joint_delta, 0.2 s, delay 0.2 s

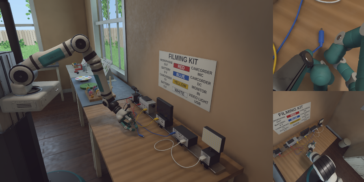R joints -13 58 108 58 -47 130, 673 -14 48, 66 -48 -57, -72 -20 -66, 28, tips 0 24 109, 26 -8 108, 10 14 146, 16 -19 81, -17 -6 146. Torso joints 738. Base. Camera 625 -966 649, 6 94 -34, 100 -7 -2

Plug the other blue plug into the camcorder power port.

R499503495525497492501t500504492i500500500m500500500r497501512l500500500 B500500500
